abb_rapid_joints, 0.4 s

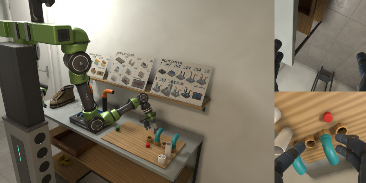R joints 26 6 105 -37 -94 -98, 471 -477 971, 22 -4 -98, 36 93 4, 52, tips 0 -35 145, 12 34 146, -12 34 146. L joints 48 -20 122 -28 -111 -35, 230 477 927, 21 38 -90, -94 -18 -29, 126, tips 0 75 145, 12 -74 147, -12 -74 147. Torso joints 737. Base. Camera -609 -1021 1700, 80 50 -35, 54 -84 4
T_ROB_R: MoveAbsJ [26.2,5.7,104.5,-36.7,-93.5,-97.9], vmax, fine, tool0;
T_ROB_R: g_MoveTo 52.1;
T_ROB_R: Set_thumb [0.0,-35.0,145.5];
T_ROB_R: Set_index [11.5,33.9,146.4];
T_ROB_R: Set_middle [-11.5,34.4,146.5];
T_ROB_L: MoveAbsJ [47.5,-20.0,122.3,-28.3,-110.6,-35.1], vmax, fine, tool0;
T_ROB_L: g_MoveTo 126.1;
T_ROB_L: Set_thumb [0.0,75.2,145.4];
T_ROB_L: Set_index [11.5,-74.1,146.5];
T_ROB_L: Set_middle [-11.5,-74.1,146.5];
Set_torso [736.7];
Set_base [0.0,0.0,0.0];

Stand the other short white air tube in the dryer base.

T_ROB_R: MoveAbsJ [37.8,24.1,76.6,-37.6,-94.6,-97.7], vmax, fine, tool0;
T_ROB_R: g_MoveTo 52.8;
T_ROB_R: Set_thumb [0.0,-35.5,145.5];
T_ROB_R: Set_index [11.5,34.7,146.5];
Set_base [0.0,-0.2,0.0];
